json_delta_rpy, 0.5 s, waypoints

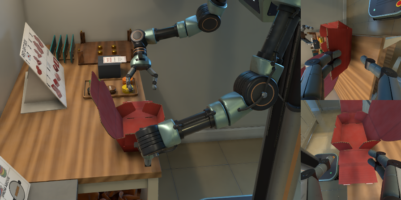R 455 -204 100, 1 79 -61, 100 -1 0, 82, tips 0 -50 146, 12 49 147, -12 49 147. L 473 195 83, -1 -74 -67, 0 67 -74, 45, tips 0 31 145, 12 -31 147, -12 -30 147. Base. Camera 554 1179 834, -8 -86 -50, -100 10 0

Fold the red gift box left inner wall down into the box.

{"right": {"position": {"x": 9.8, "y": -0.5, "z": -31.4}, "rotation": {"roll": -0.6, "pitch": 0.0, "yaw": 0.5}, "grip": 1.00, "thumb": {"thumb_x": 0.0, "thumb_y": -50.2, "thumb_z": -17.9}, "index": {"index_x": 0.0, "index_y": 53.8, "index_z": -18.4}, "middle": {"middle_x": 0.0, "middle_y": 53.1, "middle_z": -18.4}}, "left": {"position": {"x": 0.0, "y": -0.3, "z": -0.1}, "grip": 0.36, "thumb": {"thumb_x": 0.0, "thumb_y": -0.1, "thumb_z": -0.4}, "index": {"index_x": 0.0, "index_y": -0.4, "index_z": -0.4}}, "base": {"forward": 0.0, "left": -0.2, "turn_left": 0.0}}
